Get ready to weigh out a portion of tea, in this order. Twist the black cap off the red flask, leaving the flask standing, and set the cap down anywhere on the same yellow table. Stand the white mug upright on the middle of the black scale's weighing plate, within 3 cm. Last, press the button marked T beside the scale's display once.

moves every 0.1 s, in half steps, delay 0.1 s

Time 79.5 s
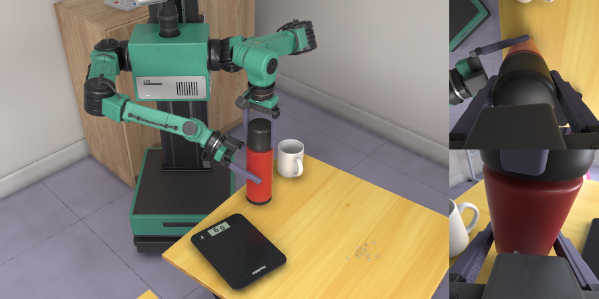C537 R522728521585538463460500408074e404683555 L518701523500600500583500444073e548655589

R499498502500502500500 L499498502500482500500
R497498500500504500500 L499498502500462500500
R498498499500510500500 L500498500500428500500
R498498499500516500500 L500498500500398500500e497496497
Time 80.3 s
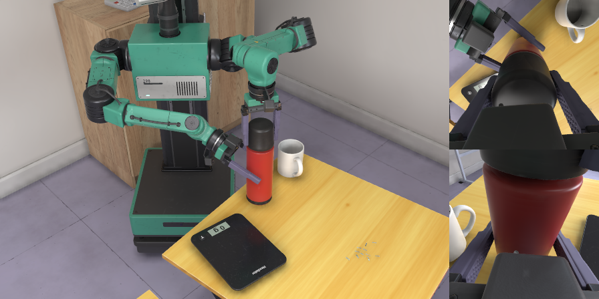C537 R522728521581537456452500412074e403690556 L518701523500600500589500545073e547653590

R496500499500510500500 L497498500500398500500
R496498499500510500500 L499498502499398502500
R497500500500510500500 L499498502499398502500
R497498500500510500500 L497498500500398500500e496494502
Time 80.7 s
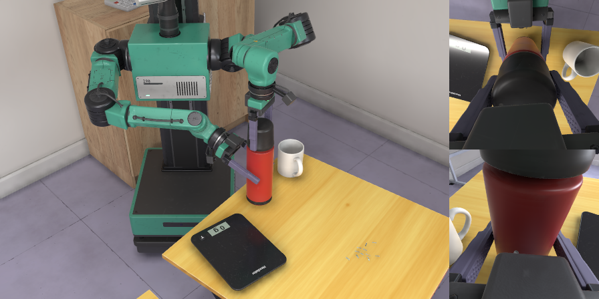C537 R522728520578537450446500416074e404693556 L518701523500600500532500595073e546650591

R497498500500508500500 L497498500500396500500
R497498500500508500500 L499498502500396500500
R497498500500508500500 L499498502500398500500
R497498500500510500500 L499498502500398500500
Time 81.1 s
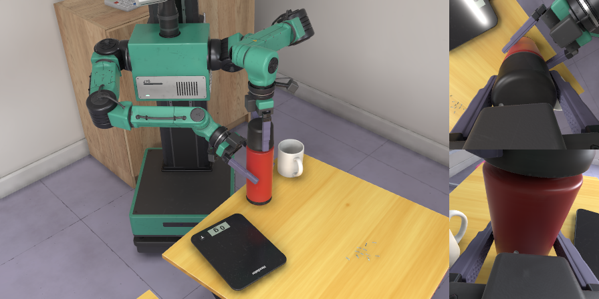C537 R522728520575537445441500419074e405695557 L518701523500600500456500590073e545647592

R497498500500510500500 L499498502500398500500
R497498500500510500500 L499498502500396500500
R497498500500508500500 L497498500500396500500
R496498502500508500500 L497498500500398500500
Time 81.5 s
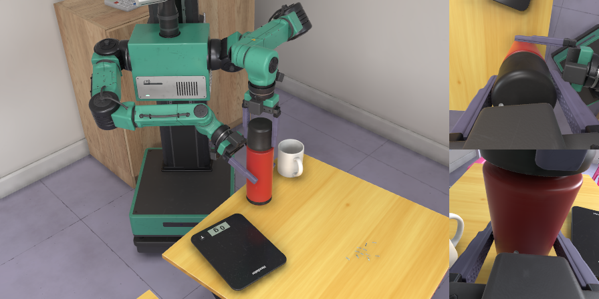C537 R522728519571537440436500423074e407696557 L518701523500600500405500532073e542644593

R496498502500510500500 L499498502500398500500
R496498502500510500500 L499498502500398500500e497496500
R496498502500510500500 L499498502500398500500e503504497
R496498502500510500500 L499498502500396500500e503504497
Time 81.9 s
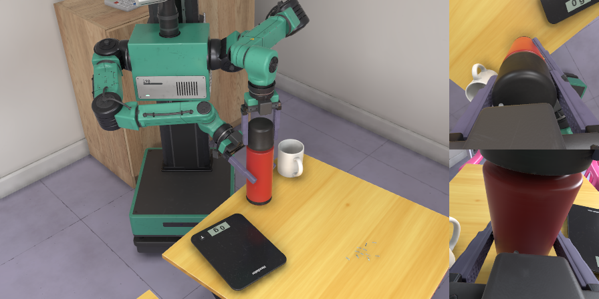C537 R521728519567537436431500428074e409697558 L518701523500600500410500456073e541642594

R496498502500508500500 L499498502500396500500e498500499
R496498502500508500500 L499498502500398500500e500502497
R496498502500510500500 L499498502500398500500e500500497
R496498502500510500500e514484498 L499498502500398500500e500502497
